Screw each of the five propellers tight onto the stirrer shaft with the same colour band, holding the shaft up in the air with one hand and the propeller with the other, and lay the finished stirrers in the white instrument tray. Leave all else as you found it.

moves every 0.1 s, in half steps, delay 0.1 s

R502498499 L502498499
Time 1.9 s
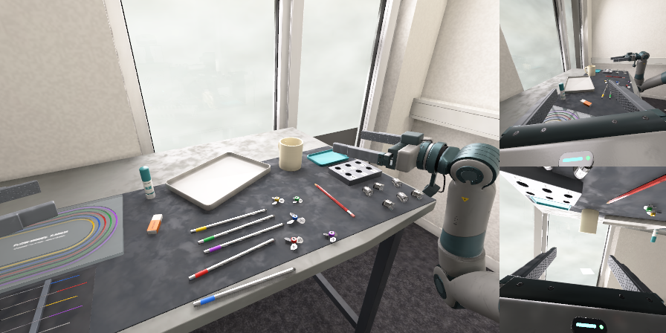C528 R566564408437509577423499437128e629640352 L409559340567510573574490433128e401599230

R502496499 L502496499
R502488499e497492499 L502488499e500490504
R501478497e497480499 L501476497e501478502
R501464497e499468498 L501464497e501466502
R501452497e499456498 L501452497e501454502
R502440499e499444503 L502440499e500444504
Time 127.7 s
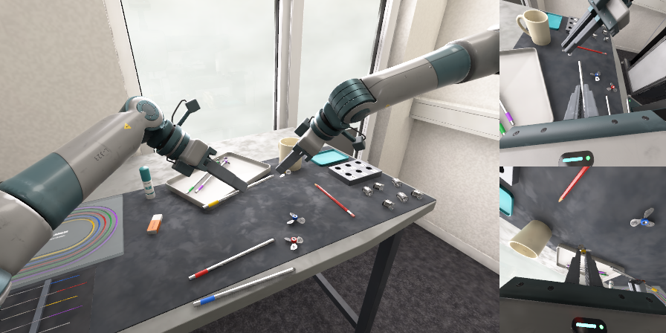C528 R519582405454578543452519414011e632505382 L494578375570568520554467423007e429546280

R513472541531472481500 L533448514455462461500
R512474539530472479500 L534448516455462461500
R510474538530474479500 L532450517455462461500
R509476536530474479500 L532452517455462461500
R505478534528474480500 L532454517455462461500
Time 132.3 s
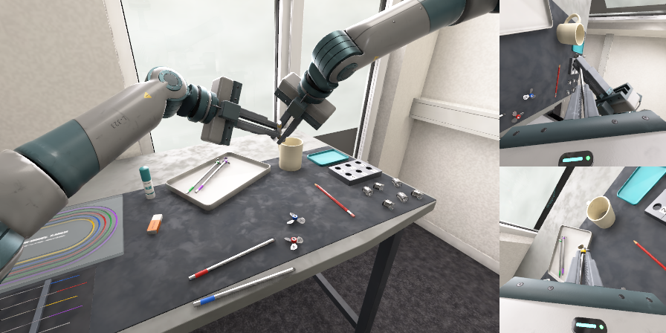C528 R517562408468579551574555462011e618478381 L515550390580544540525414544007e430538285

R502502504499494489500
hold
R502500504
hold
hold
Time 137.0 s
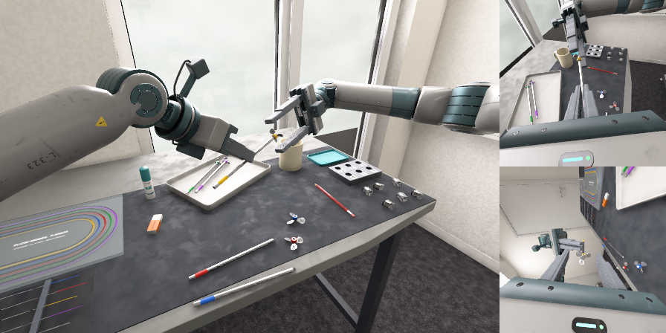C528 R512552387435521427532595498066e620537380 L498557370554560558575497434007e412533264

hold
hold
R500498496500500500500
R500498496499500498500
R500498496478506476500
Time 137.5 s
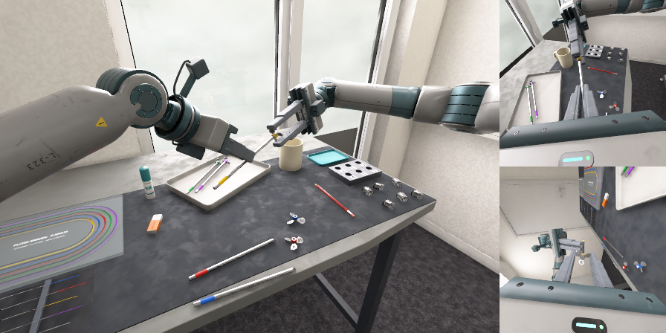C528 R512552387435521427533595499035e620537380 L498557370554560559575497434007e412533264

R498498496448516444500
R498498496422524413500
R498498496409530397500e495462512
R500496496403532391500
R500498496401532388500
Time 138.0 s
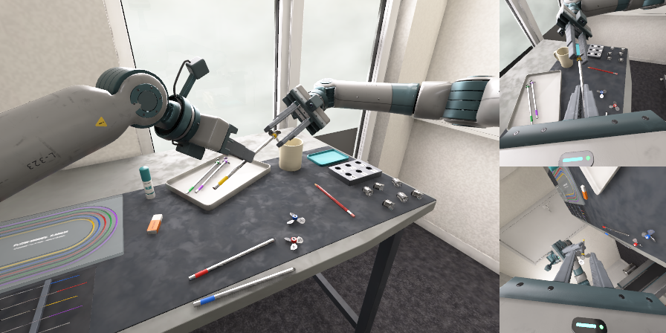C528 R512552387436521426566563460035e620534381 L498557370554560559575497434007e412533264

R500498496401532388500
R500498496399530387500e488458511
R500498496399530387500
R500498496399530387500
R500498496400530386500
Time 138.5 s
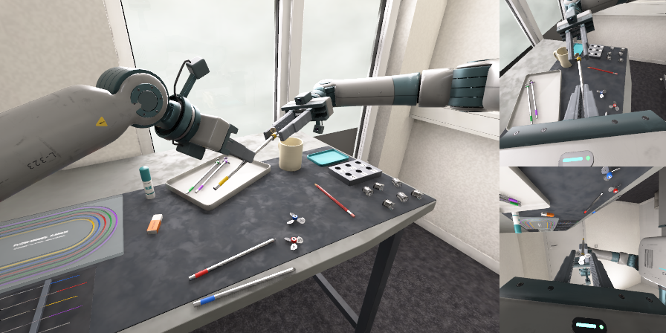C528 R512552387435520427566467433035e621525383 L498557370554561558575497434007e412533264

R500496496400532386500
R500496496400532389500e486460508
R500496496400532389500
R500496496400532389500
R498498496399532387500
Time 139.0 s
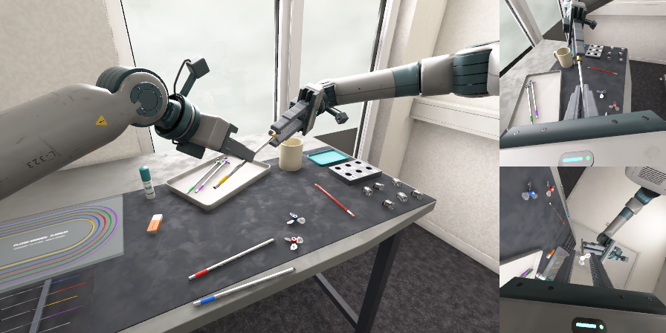C528 R512552387435520427500404473035e621517384 L498556370554561558575497434007e412533264

R498498496399532387500e479464507
R498498496399532387500
R499496498400532389500
R499496498401532388500e475458505
R500496496401532388500
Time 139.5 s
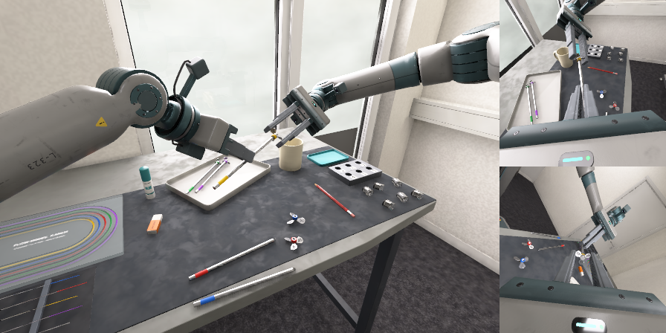C528 R512552387435520427434437541035e618510385 L498557370554560558575497434007e412534264

R500498496400532386500e468454504 Le502500499
R500500496400532386500
R500498496399532387500
R500496496400530389500e460458502
R500496496400530389500
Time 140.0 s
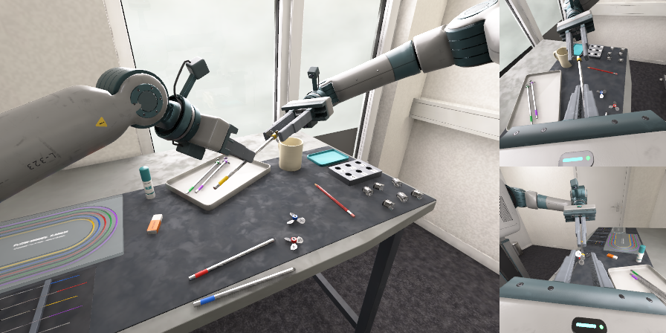C528 R512552387434521428435533568035e615501385 L498557370554560558575497434007e412533264

R500496496400530389500
R500496496399530387500e448464501
R500496496397530388500
R500496496398530390500
R500496496420524414500
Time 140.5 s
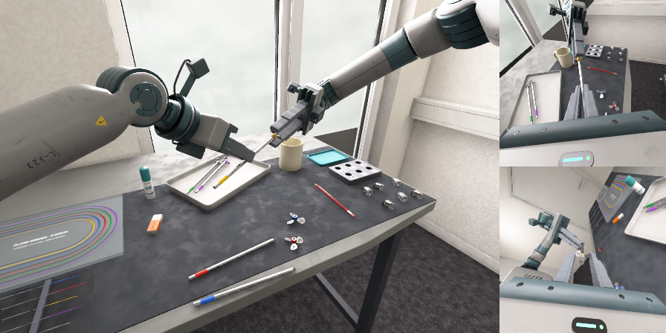C528 R512553387435522427501596528035e608492385 L498556370554561558575497434007e412533264

R500496496449514446500
hold
hold
hold
hold
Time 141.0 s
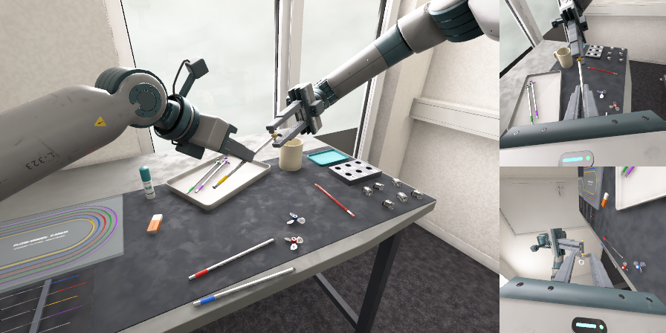C528 R512552387436522426533594500035e603488385 L498556370554560559575497434007e412533264

R500496496498502501518
hold
hold
R501498497
R501498497501500502500
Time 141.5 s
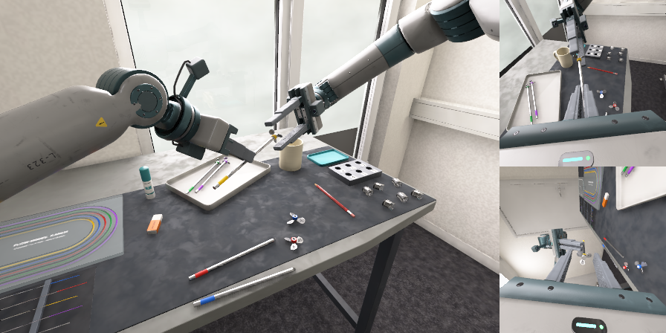C528 R512552387435521427533594499053e604489385 L498557370554560558575497434007e412533264

R501498497521492525500e515536506
R501498497549482555500
R501498497574474585500
R501498497590470601500
R501498497595468610500
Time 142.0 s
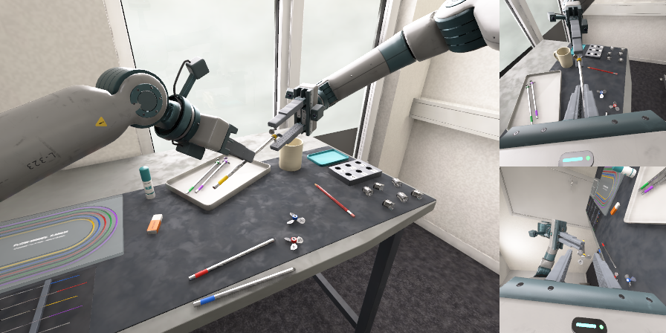C528 R512552387436521426503597525053e608493385 L498557370554560558575497434007e412533264

R501496497599466612500
R501498497599466612500e518544499
R501498497599466612500
R501498497599466612500
R500498496600466614500
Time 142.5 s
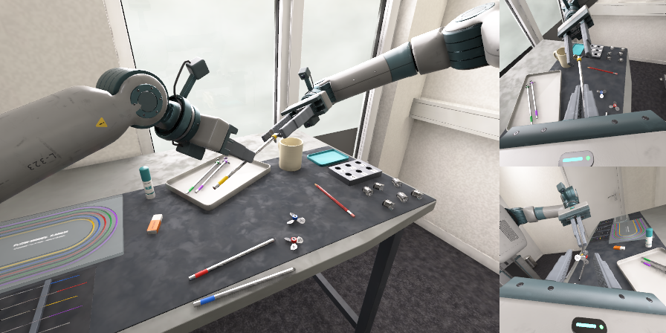C528 R512552387437522425435538566053e614502385 L498557370554560558575497434007e412533264

R501498497600466614500e514544497
R501498497600466614500
R501498497599466612500
R501498497599466612500e509540495
R501498497599466612500
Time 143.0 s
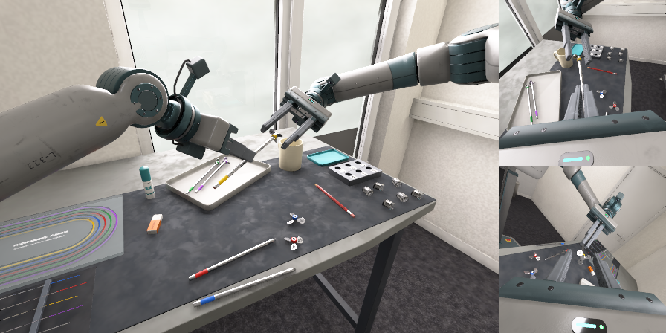C528 R512552387437523426430441541053e617510385 L498557370554560558575497434007e412533264

R498496496600466614500
R498498496600466614500e506544494
R498498496600466614500
R499498498599466612500e503538496
R501498497599466612500
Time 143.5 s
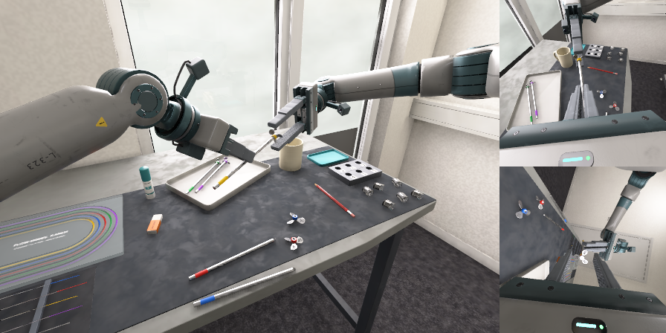C528 R512552387436524427494404474053e620518384 L498557370554560558575497434007e412533263

R501496497599466612500
R500496496600466614500
R500498496600464614500e495546491
R500498496600464614500
R499498498599464612500
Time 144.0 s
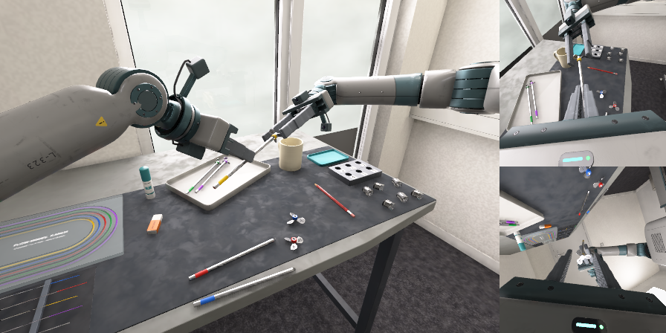C528 R512552387435523427563463432053e622526382 L498557370554560558575497434007e412533264

R499496498599466612500e487542493
R498496496599466612500
R500496496599466612500
R500498496599464612500e481544490
R500498496599464612500
